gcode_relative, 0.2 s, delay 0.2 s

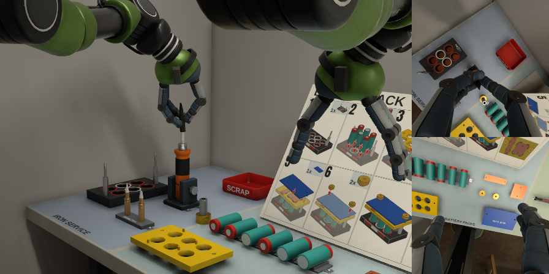R 519 23 1002, 4 2 -100, 44 -90 0, 126, tips 0 -75 146, 12 74 147, -12 74 147. L 546 490 995, 29 26 -92, 82 -57 10, 0, tips 0 7 144, 12 -1 144, -12 -11 147. Base. Camera -47 -471 1178, 55 81 -20, 83 -56 1

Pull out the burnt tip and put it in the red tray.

T1 G91 G1 X-0.3 Y-0.3 Z0.1
T2 G91 G1 X0.0 Y-0.3 Z3.7
T2 M100 (index) 0.0 -3.1 2.5
T2 M100 (middle) 0.0 1.3 -1.5
